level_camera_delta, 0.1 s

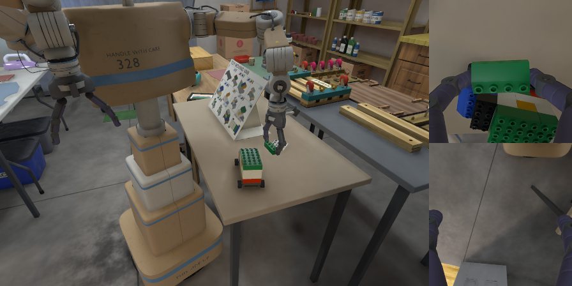R -335 297 539, 0 100 0, 82 0 57, 126, tips 0 -74 146, 0 74 147. L 196 492 733, 0 100 -1, 32 -1 -95, 57, tips 0 37 145, 0 -36 146. Base. Camera 604, -2 54 84, 100 3 0

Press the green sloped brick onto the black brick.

R500500500500500500500i500500500 L493470500501459500485t500468490i500546482 B500500500
